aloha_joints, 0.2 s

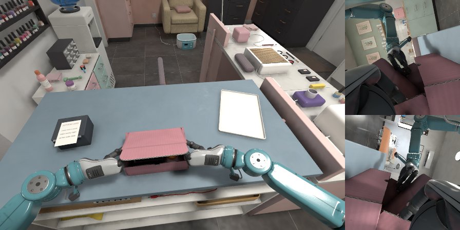R joints 6 43 -35 116 106 -24 -135, 397 -70 970, 79 47 -39, -37 88 30, 0, tips 9 28 123, 20 41 122, 4 42 123. L joints -6 39 -18 117 105 -35 -135, 395 117 972, 81 -44 -40, 34 89 -30, 0, tips 10 -30 122, 20 -43 123, 6 -46 122. Torso joints 385. Base. Camera 121 -8 1439, 67 -7 -74, -10 -100 0
[-0.099, 0.679, -0.308, 2.050, 1.835, -0.612, -2.357, 0.00, 0.010, -0.030, 0.122, 0.020, -0.043, 0.123, 0.006, -0.046, 0.122, 0.097, 0.744, -0.615, 2.033, 1.858, -0.414, -2.349, 0.00, 0.009, 0.028, 0.123, 0.020, 0.041, 0.122, 0.004, 0.042, 0.123, 0.385, 0.000, 0.000, 0.000]

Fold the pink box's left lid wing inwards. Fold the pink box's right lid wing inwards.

[-0.122, 0.638, -0.297, 2.016, 1.863, -0.648, -2.479, 0.00, 0.022, -0.057, 0.112, 0.018, -0.026, 0.114, 0.005, -0.041, 0.119, 0.050, 0.700, -0.574, 2.000, 1.903, -0.463, -2.483, 0.00, 0.022, 0.058, 0.111, 0.018, 0.025, 0.112, 0.006, 0.035, 0.118, 0.384, 0.000, 0.000, 0.000]
